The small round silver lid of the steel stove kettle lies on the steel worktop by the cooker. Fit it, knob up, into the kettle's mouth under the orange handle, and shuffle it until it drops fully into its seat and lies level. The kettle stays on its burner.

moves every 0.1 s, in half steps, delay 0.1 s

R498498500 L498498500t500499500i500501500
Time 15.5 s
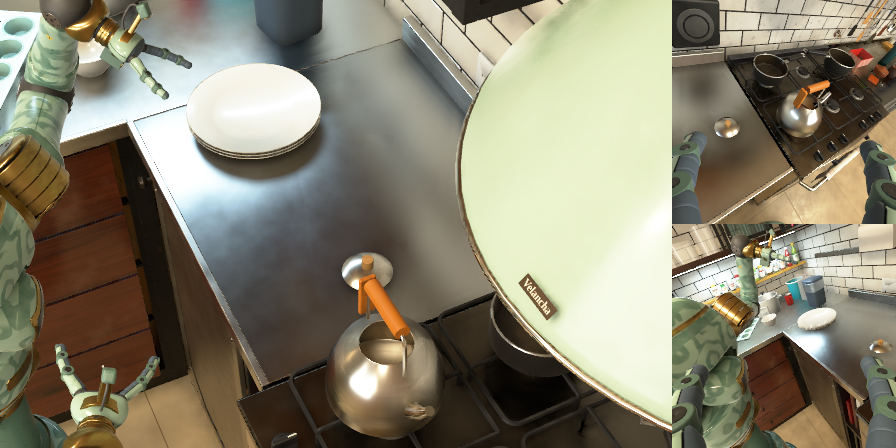C548 R437737416494516598597525501083t500451596i500549597e387760355 L443736531581550470481474405083t500550596i500451597e386771563

L502502500t500495502i500507503
L508510501500498500500t500485504i500523505
R496500500 L518520505502494502500t500496501i500504501
L533532505502492504500t500484502i500525501
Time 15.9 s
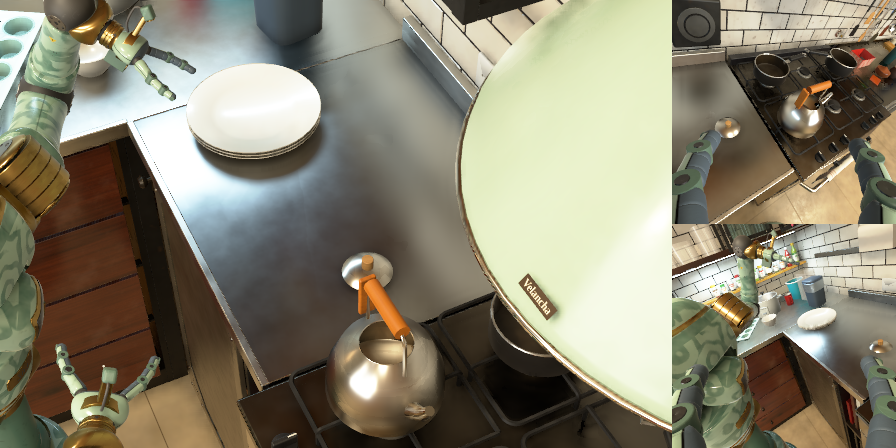C548 R437737416494516598597526501083t500451596i500549597e387760355 L446739531582550472483475405065t500540599i500464601e385771563

L547546506502488506500t500505497i500493496
L559560507505484508500t500501499i500498499
L563570505505482510500t500489499i500515497
L562574501505480510500t500500498i500495498e512490503
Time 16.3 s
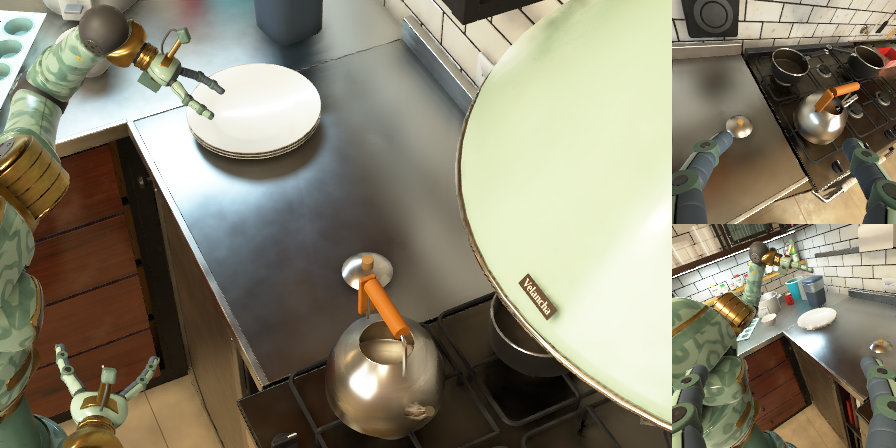C548 R437737416494516598597526501083t500451596i500549597e387760355 L458752533581556482495477403059t500537599i500467600e383771562

L562578499505478510500t500488498i500514498e521486506
L560580497505478512500t500506498i500490498e527478510
L556580495507478511500t500503499e541474509
L556582494507478511500t500504499i500494498e551472510
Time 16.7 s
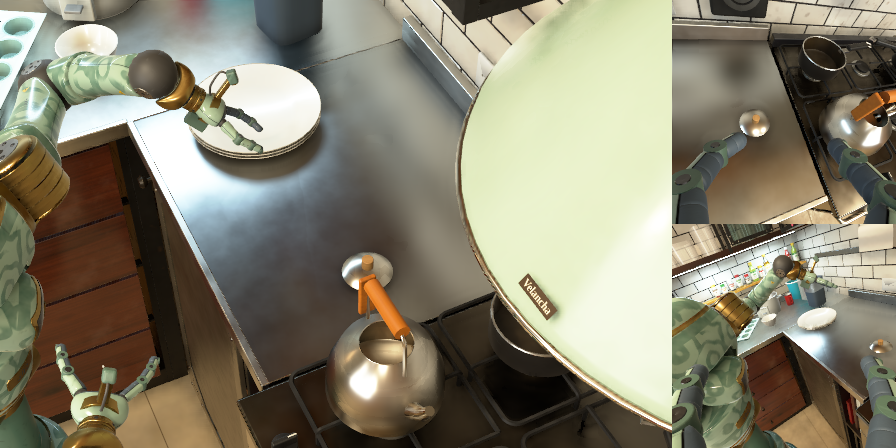C548 R437737416494516598597526501083t500450596i500549597e387760355 L472769532577563498512481403055t500535597i500468598e389767564

L554584494507478511500i500498499e563476505
L552584494507476511500t500497500i500499499
L550584494505476510500t500494500i500504500
L548586492505478510500t500498500i500501500
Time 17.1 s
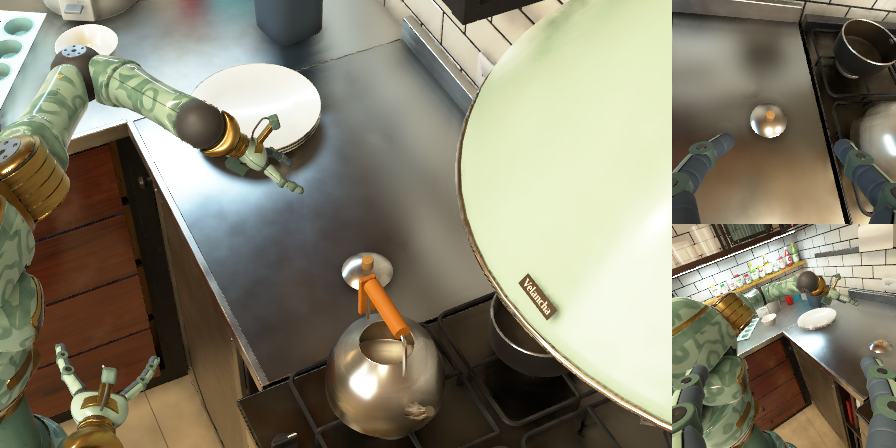C548 R437737416494516598597526501083t500450596i500549597e387760355 L484789531571569513530487406055t500533596i500467597e404761565

L546588494507478511500t500495500i500508500
L544588496507478511500t500481497i500529493
L542588499505480510500t500498500i500503500
L542586503505482510500t500495499i500506499e587492455
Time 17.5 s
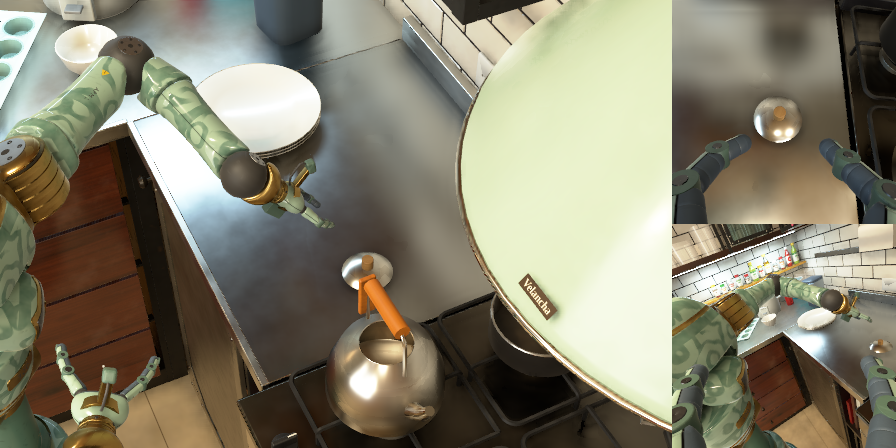C548 R437737416494516598597526501083t500450596i500549597e386760355 L494809531561574527546495411025t500520595i500484595e424754559

L537578505503484508500t500508501i500487502e573506454
L529564506502486506500e557510459
L519544507502490504500
L511528507500494502500
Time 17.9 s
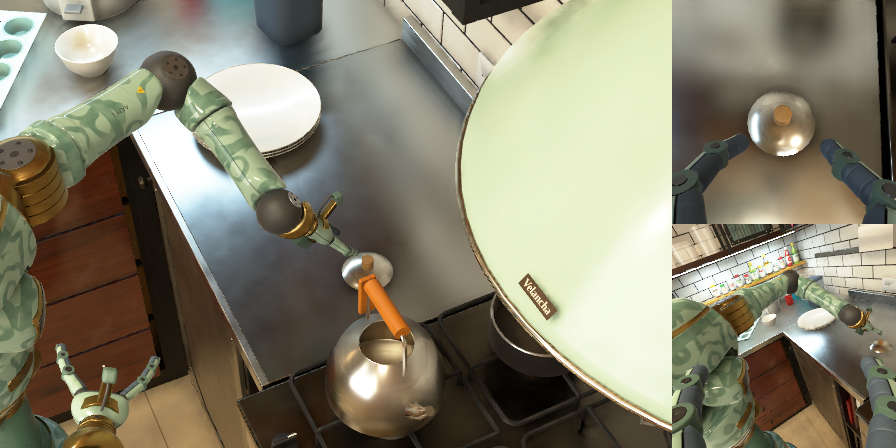C548 R437737416494516598597526501083t500450596i500549597e386760355 L501823532554576535555499416044t500528596i500473597e437756551

L504514504500498502500t500501500
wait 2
L498498500
hold
Lt500499500i500502500
L500502502t500494499i500509499
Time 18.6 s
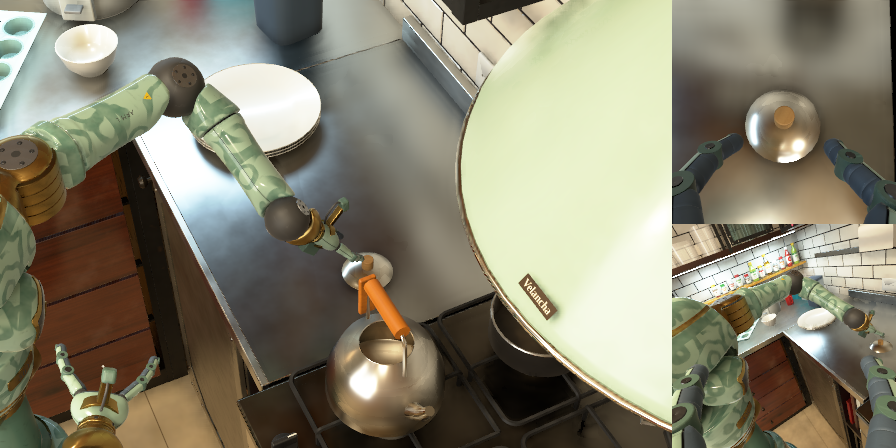C548 R437737416494516598597526501083t500450596i500549597e386760355 L502825533553577536556500417046t500528596i500472597e438756549

L502510504t500499500i500501500
L506522505t500494499i500507499
L511530507t500499500i500502500
L513532509i500500501
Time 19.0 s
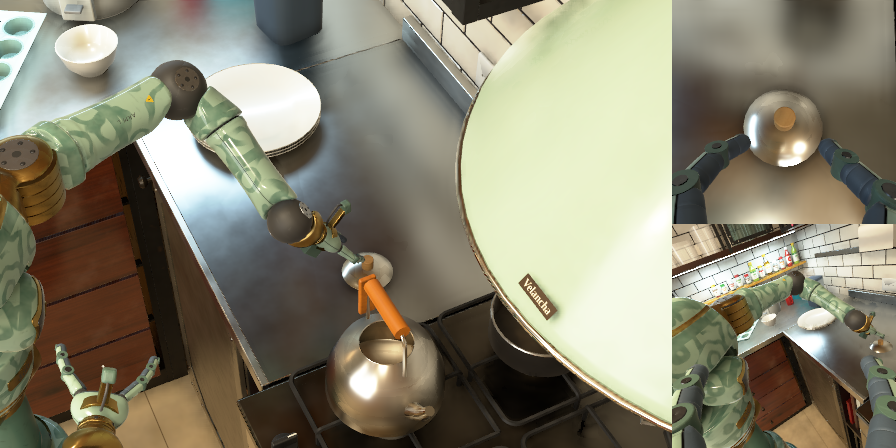C548 R437737416494516598597526501083t500450596i500549597e386760355 L503828533553577536556500417038t500525596i500476596e439757548

L513532509t500499500i500501500
L511528507i500500501
L509524507t500500501i500502500
L509522507t500495500i500508499
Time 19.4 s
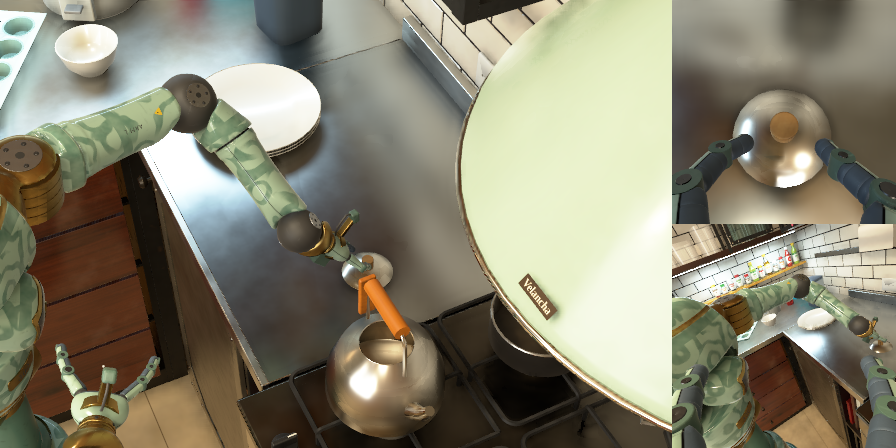C548 R437737416494516598597526501083t500450596i500549597e386760355 L507835535553577536556500417034t500523596i500478597e443760545

L507520507t500497501i500503500
L504516506t500495499i500507498
L504510504t500499500i500498500
Lt500501500
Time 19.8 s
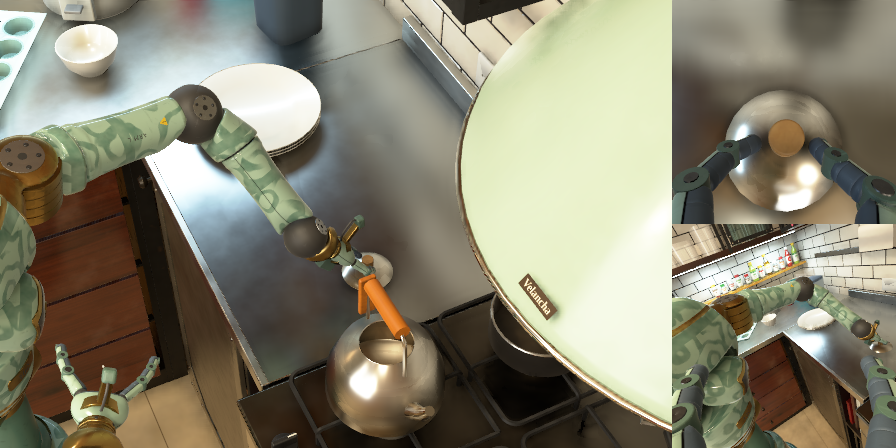C548 R437737416494516598597526501083t500450596i500549597e386760355 L509840537553577535555500417024t500518596i500484596e445763541

Li500497501
Lt500499500i500500501
Lt500495500i500504500
Li500505500
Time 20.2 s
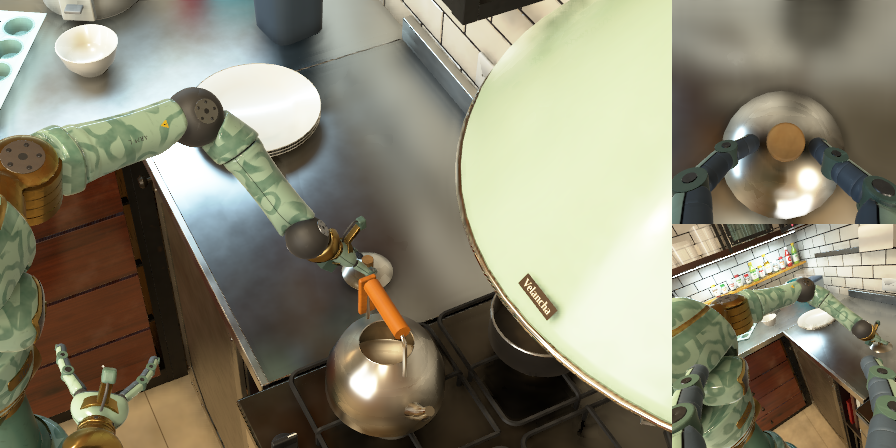C548 R437737416494516598597526501083t500450596i500549597e386760355 L509841537553577536555500417025t500518596i500482597e445763541

Lt500495500i500505500
Lt500495500i500505500
Lt500495500i500505500
Lt500497499i500505498
L498498500500498500500t500494497i500512495
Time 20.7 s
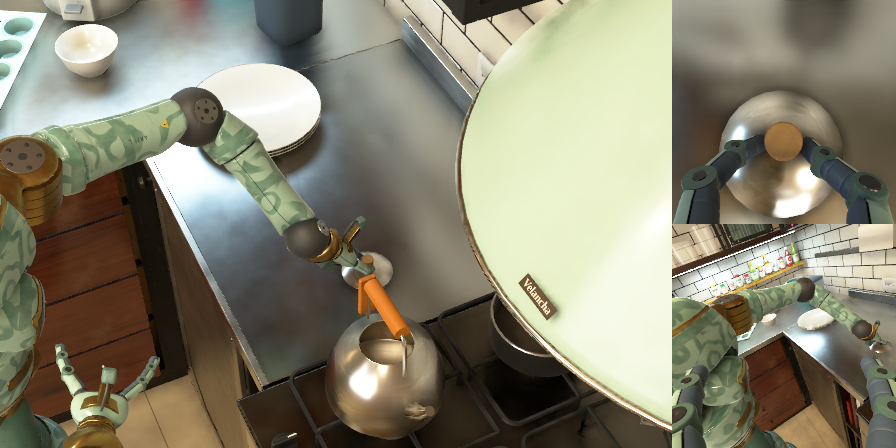C548 R437737416494516598597526501083t500450596i500549597e386760355 L509841537553577536555500417016t500513597i500486597e445763541

Lt500490495i500518492
Lt500489495
L496498498t500488495
hold
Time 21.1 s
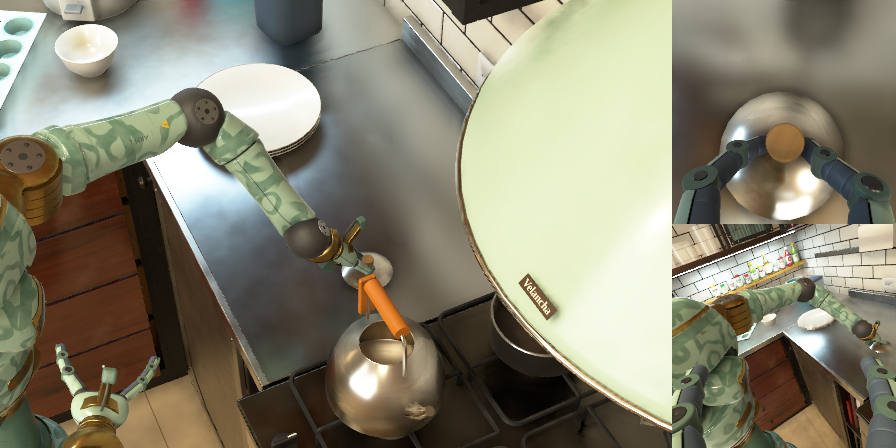C548 R437737416494516598597526501083t500450596i500549597e386760355 L509841537553577536556500417014t500513596i500487596e445763541

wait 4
L496496500
hold
hold
L496496500
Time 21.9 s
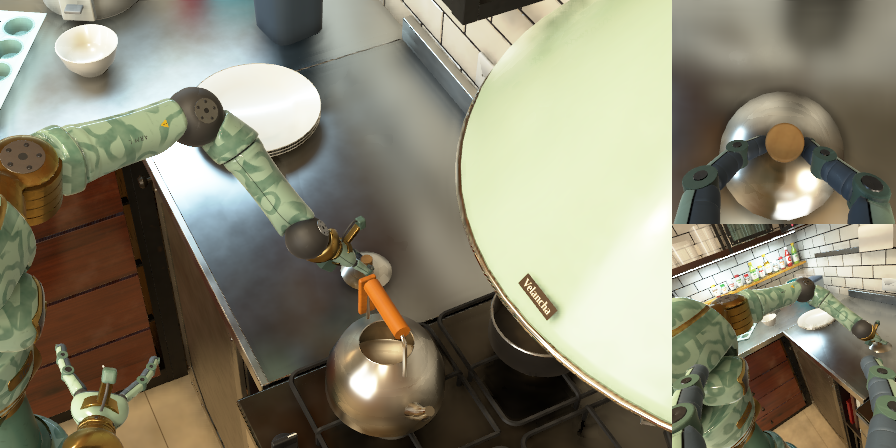C548 R437737416494516598597526501083t500450596i500549597e386760355 L509841537553577536556500417014t500513596i500487596e445763541

L496488498
L494478496
L487464491
L479448484500502498500
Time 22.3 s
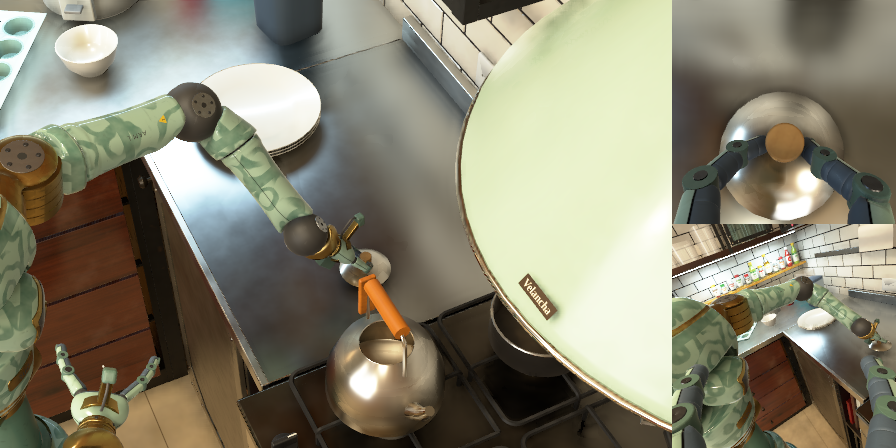C548 R437737416494516598597526501083t500450596i500549597e386760355 L508838537553577536556500417014t500513596i500487596e444762543

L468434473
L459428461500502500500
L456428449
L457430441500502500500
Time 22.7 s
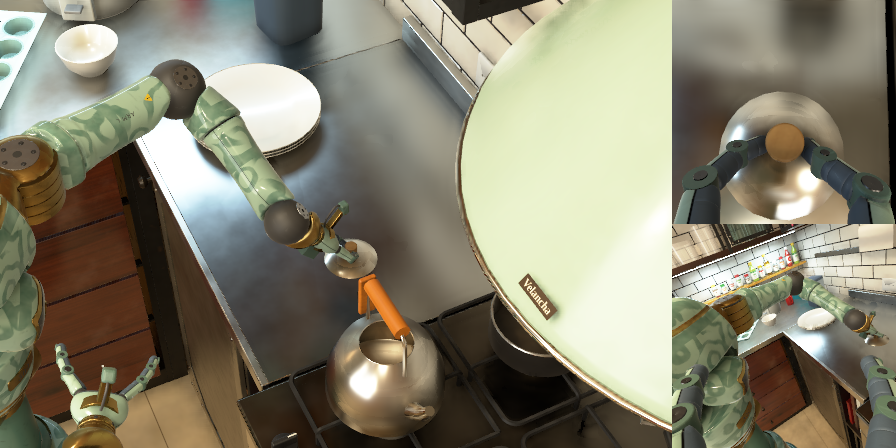C548 R437737416494516598597526501083t500450596i500549597e386760355 L501824530554577535555500417014t500513596i500487596e438757549

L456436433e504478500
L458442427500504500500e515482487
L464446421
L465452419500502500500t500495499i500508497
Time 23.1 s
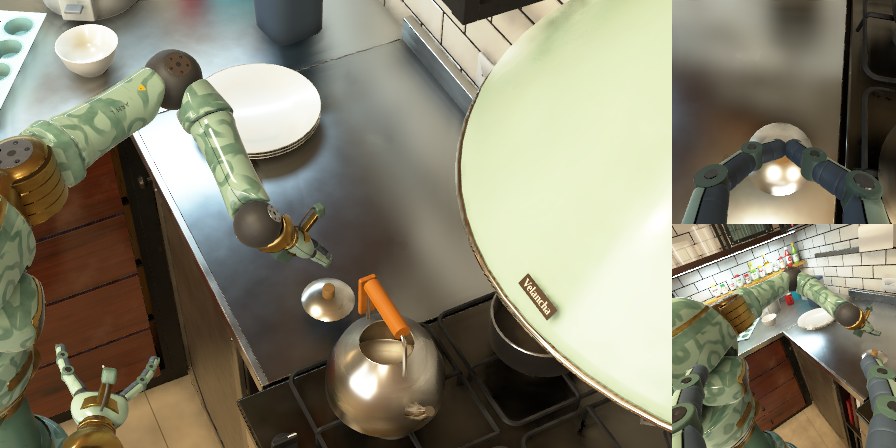C548 R437737416494516598597526501083t500450596i500549597e386760355 L492810515555577534553500415000t500505593i500497593e438753550

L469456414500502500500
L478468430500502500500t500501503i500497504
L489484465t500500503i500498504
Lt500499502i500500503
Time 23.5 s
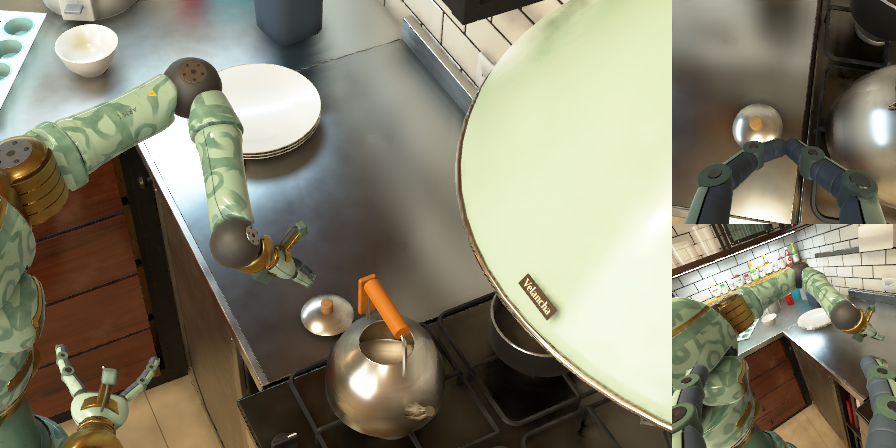C548 R437737416494516599597526501083t500450596i500549597e386760355 L487802498555576533552500414000t500506595i500496595e445750543

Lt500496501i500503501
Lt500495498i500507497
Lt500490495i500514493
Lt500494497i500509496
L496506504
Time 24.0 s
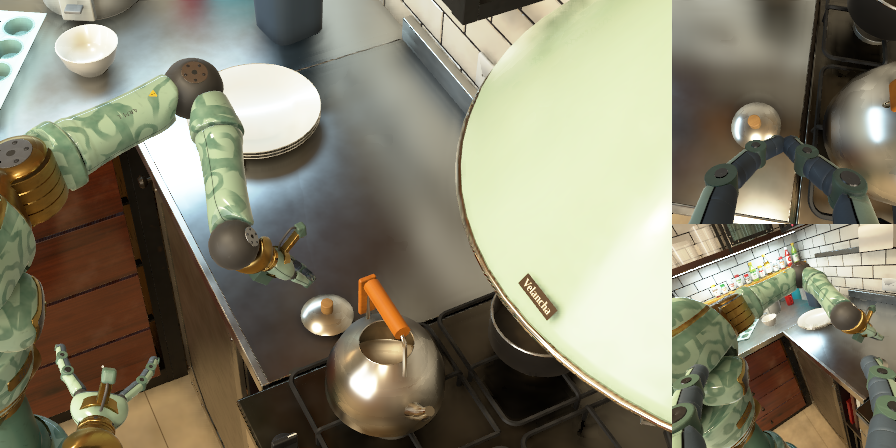C548 R437737416494516598597526501083t500450596i500549597e386760355 L487802498555577533552500415000t500504597i500497597e446750542

L495518512500502500500t500495498i500507497
L492532523500506500500t500502499i500500498
L488546531500508500500t500505499i500496499
L485560539500510500500t500520500i500480500
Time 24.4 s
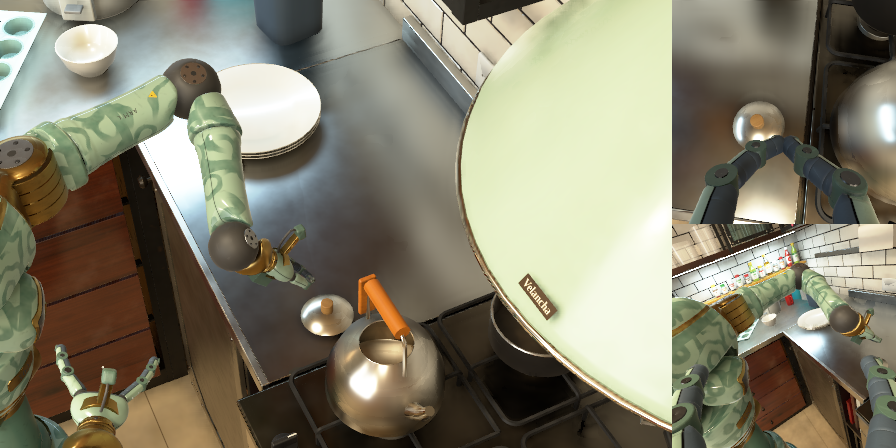C548 R437737416494516598597526501083t500450596i500549597e386760355 L487806501556577532550500414000t500504597i500496597e444752544

L485566543500510500500t500508500i500491500
L493562537500508500500t500514500i500484500
L500552526500508500500t500512500i500487500
L503534516t500511500i500488500
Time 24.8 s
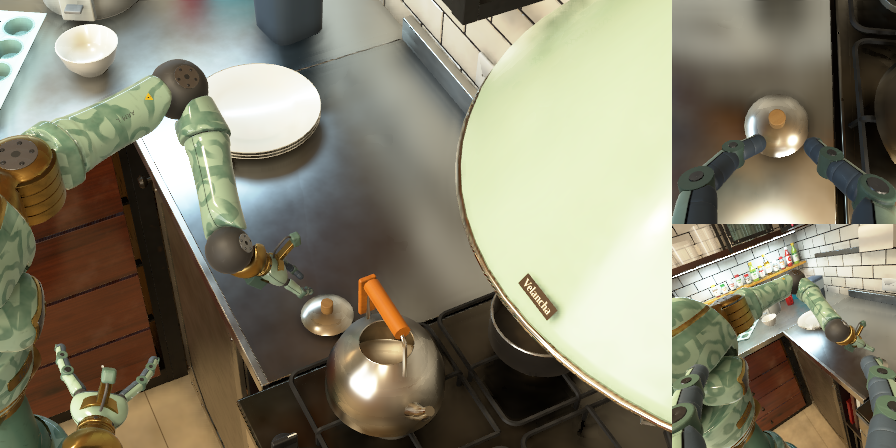C548 R437737416494516598597526501083t500450596i500549597e386760355 L485820509558577528544500410023t500518597i500484597e439756548

L503518508
L500506502
hold
L498498500
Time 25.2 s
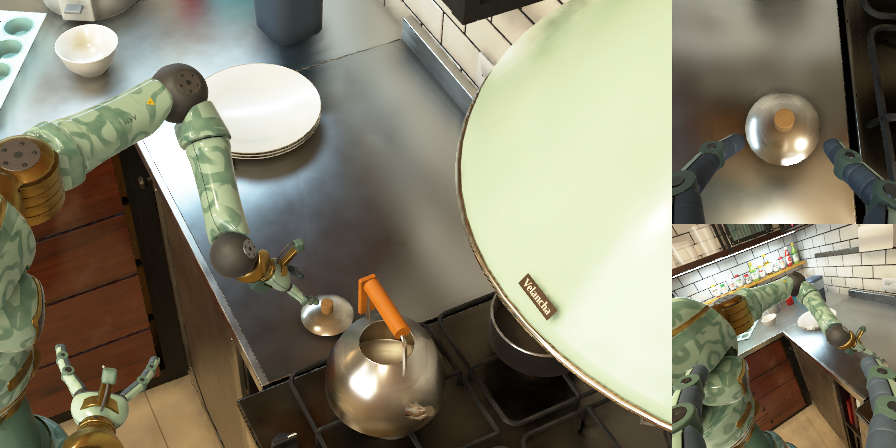C548 R437737416494516598597526501083t500450596i500549597e386760355 L486825511558577527542500409045t500528597i500472597e439758548

hold
L500500500t500498500i500503500
L502508502t500493499i500510499
L504518504500502500500t500499500i500501500
L508530505t500499500i500501500
L513538507t500499500i500500501
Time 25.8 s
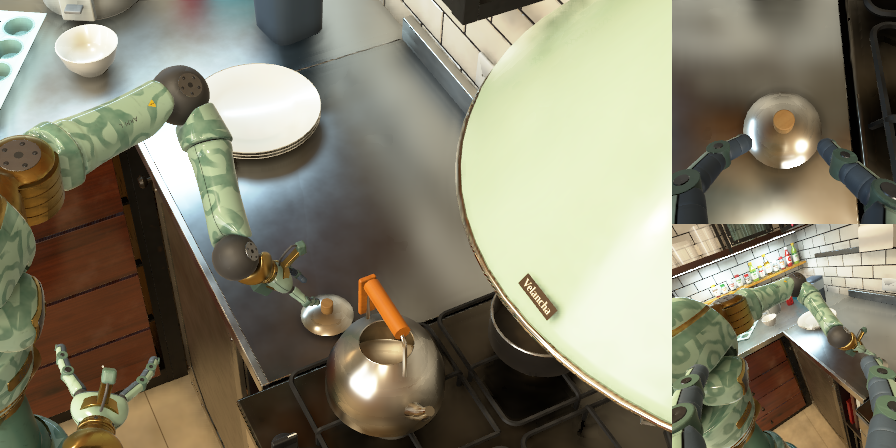C548 R437737416494516598597526501083t500450596i500549597e386760355 L487827512558577527542500409036t500524596i500477596e440759548

L515538507500500498500i500501500e518510480
L513534507t500499500e517506483
L513528507t500495499i500509498
L511526507t500498500i500502500
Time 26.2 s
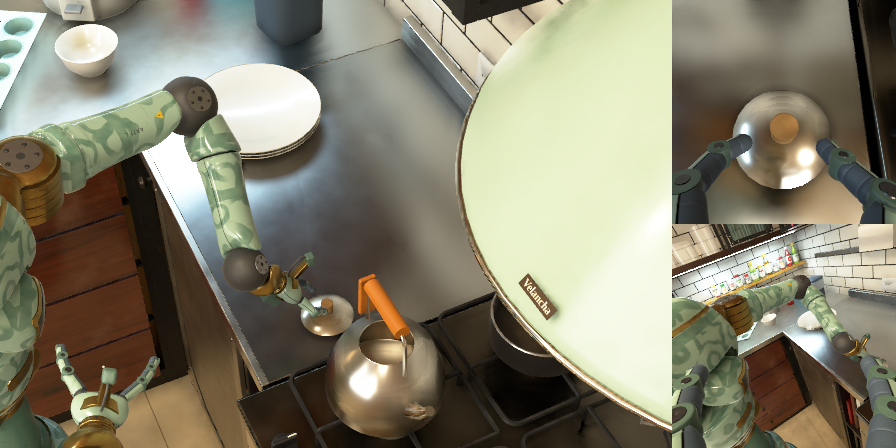C548 R437737416494516598597526501083t500450596i500549597e386760355 L490836513559576527541500409036t500524596i500477597e443761544

L508520505t500495499i500507499
L504512504t500500501i500500501
L502506502t500495500i500507499
Lt500500501i500498501
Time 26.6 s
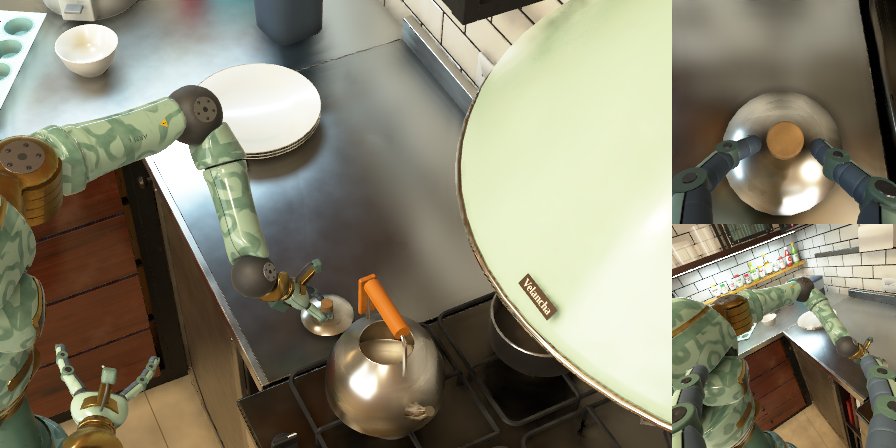C548 R437737416494516598597526501083t500450596i500549597e386760355 L492841514559576527541500409026t500520596i500482596e445763542

hold
Lt500495500i500504500
Li500505500
Lt500494500
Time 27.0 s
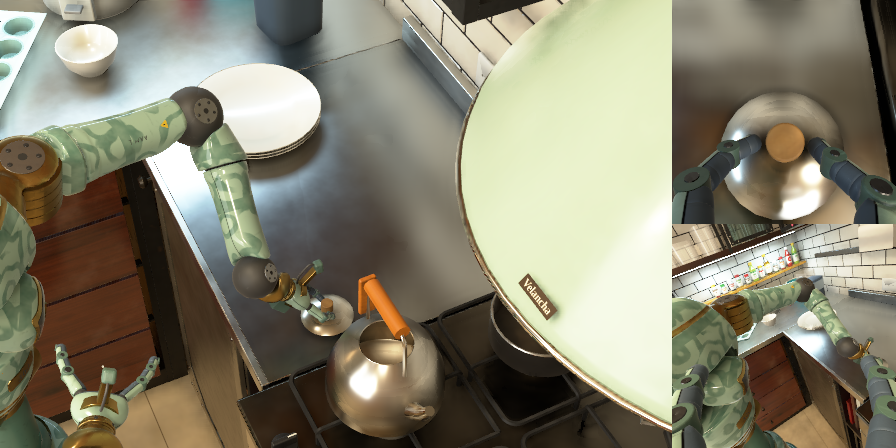C548 R437737416494516598597526501083t500450596i500549597e386760355 L492841514559576527541500409024t500518597i500483597e445763542

Lt500495500i500505500
Lt500497499i500505498
Lt500493497i500512495
Lt500489495i500518492
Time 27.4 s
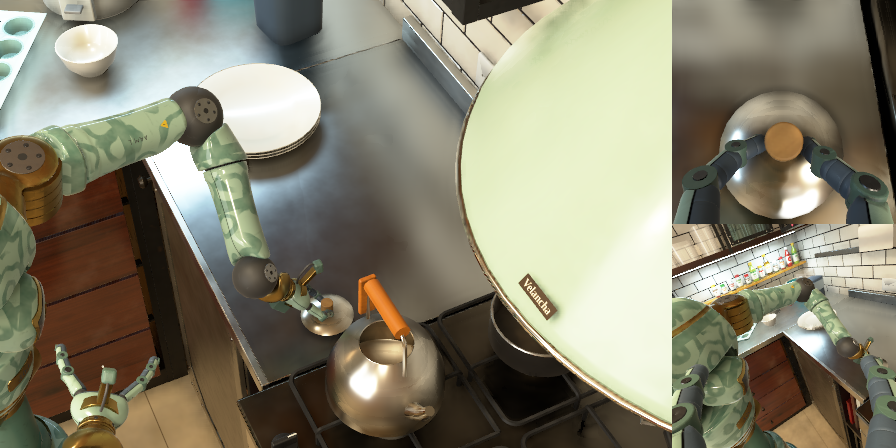C548 R437737416494516598597526501083t500450596i500549597e386760355 L492841514559576527541500409016t500514597i500486597e445763542

Li500516493
Lt500488495i500516493
hold
hold
L496488500
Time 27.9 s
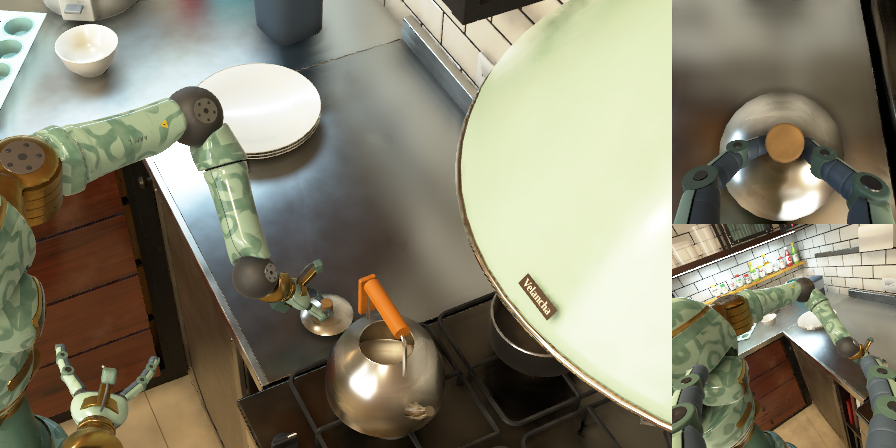C548 R437737416494516598597526501083t500450596i500549597e386760355 L492841514559576527542500409014t500513596i500487596e445763542

L494478498
L487462493
L481446485
L472430476500498500500
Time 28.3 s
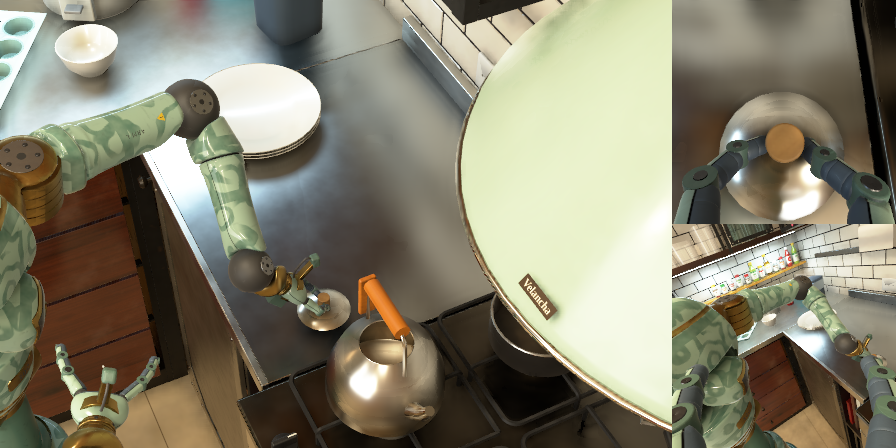C548 R437737416494516598597526501083t500450596i500549597e386760355 L490833513559576527541500409014t500513596i500487596e442760545

L467420465
L468418454500496500500
L474420448e517474485
L481424439500498500500
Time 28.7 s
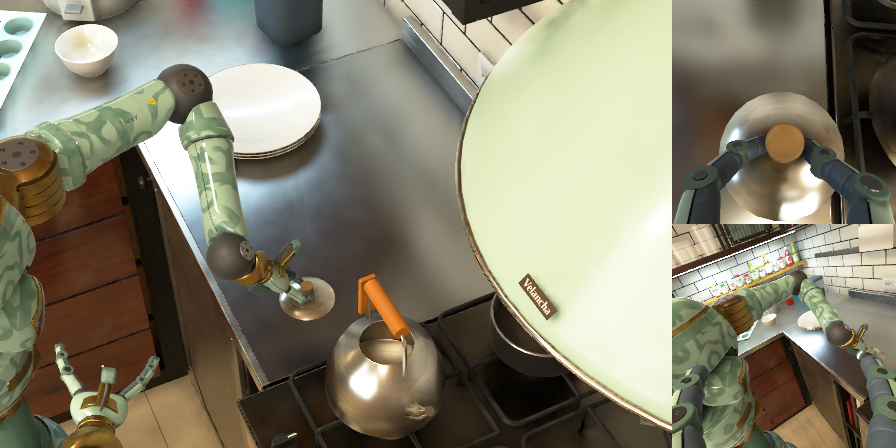C548 R437737416494516598597526501083t500450596i500549597e386760355 L484816503558576528544500410014t500513596i500487596e442755546

L486428431500496500500
L494436424
L504442419500496500500
L515450416
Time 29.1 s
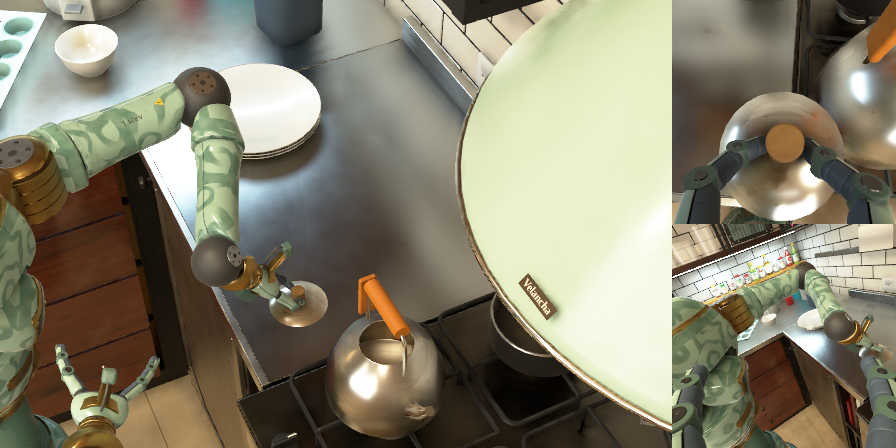C548 R437737416494516598597526501083t500450596i500549597e386760355 L483804490557577529545500411014t500513596i500487596e449751538

L525456414500496500500
L537466417e535482417
L546476424500498500500e527484418
L549484442500498500500
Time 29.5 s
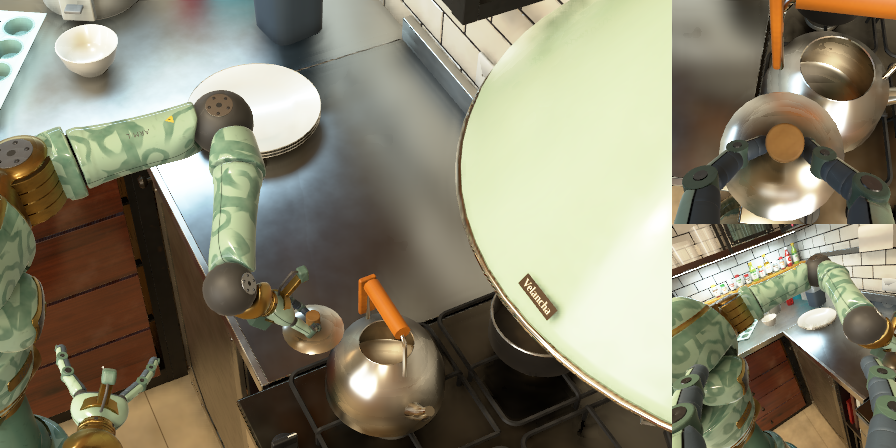C548 R437737416494516598597526501083t500450596i500549597e386760355 L490795471556577531548500412014t500513596i500487596e458747521

L547490460
L534494477
L521498490
L510498497
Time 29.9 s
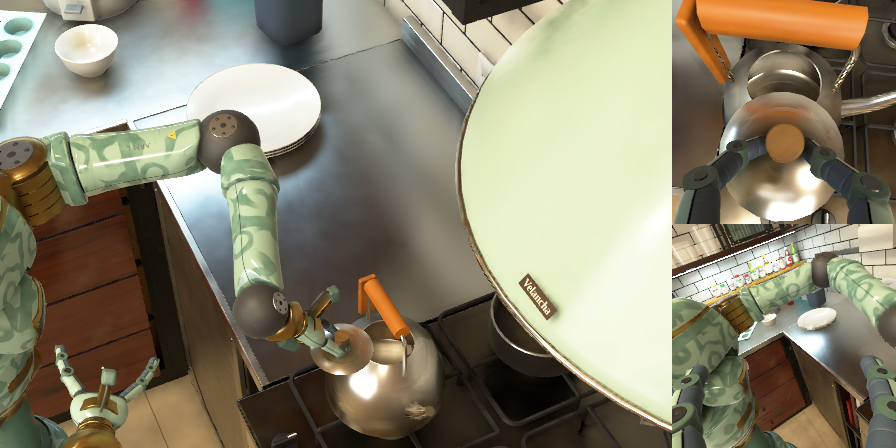C548 R437737416494516599597526501083t500450596i500549597e386760355 L499793463556577531548500412014t500513596i500487596e461746510

hold
hold
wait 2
L496500502500498500500
L496500504
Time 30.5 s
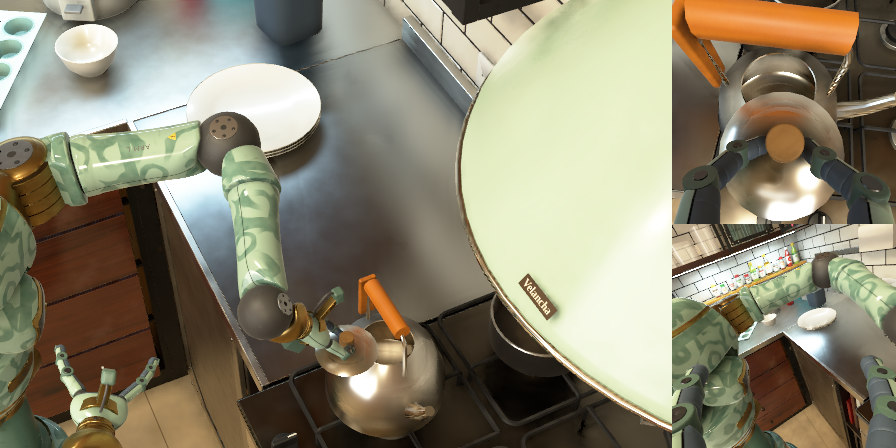C548 R437737416494516599597526501083t500450596i500549597e386760355 L500793462556577531548500413014t500513596i500487596e461746509

L498500504
hold
hold
hold
L500500504
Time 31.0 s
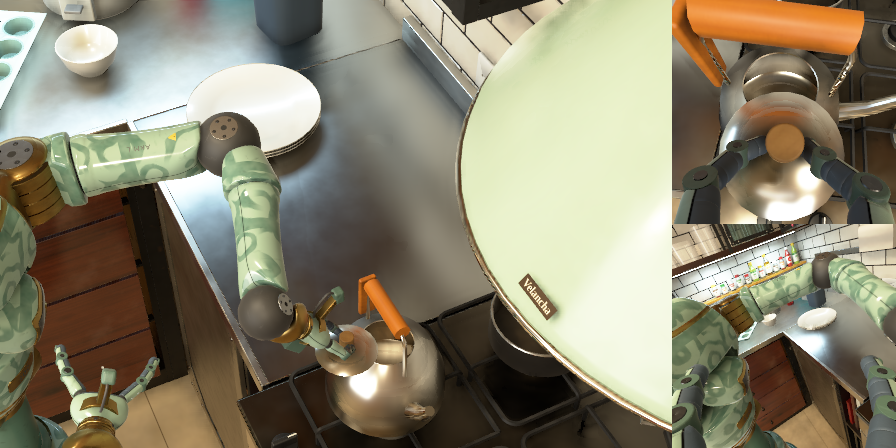C548 R437737416494516599597526501083t500450596i500549597e386760355 L500794463556577532549500413014t500513596i500487596e461746509

L505504508
L513510515
L522516520
L526516522
